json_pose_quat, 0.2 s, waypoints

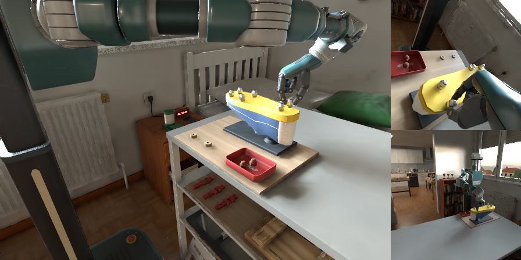R 569 -334 160, 0 0 -100, -57 82 0, 4, tips 16 32 124, 16 60 125, 7 44 71, -10 40 63, -21 40 57. Base. Camera -50 -673 397, 54 71 -45, 79 -62 -4
{"arm": {"position": [0.569, -0.334, 0.160], "rotation": [0.001, 0.301, -0.953, 0.000], "gripper": 0.004, "thumb": [0.016, 0.032, 0.124], "index": [0.016, 0.060, 0.125], "middle": [0.007, 0.044, 0.071], "ring": [-0.010, 0.040, 0.063], "little": [-0.021, 0.040, 0.057]}, "base": [0.000, 0.000, 0.000]}

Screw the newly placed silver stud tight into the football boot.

{"arm": {"position": [0.568, -0.335, 0.160], "rotation": [0.001, 0.116, -0.993, -0.001], "gripper": 0.000, "thumb": [0.017, 0.048, 0.119], "index": [0.019, 0.044, 0.119], "middle": [0.007, 0.044, 0.069], "ring": [-0.010, 0.040, 0.061], "little": [-0.021, 0.040, 0.055]}}
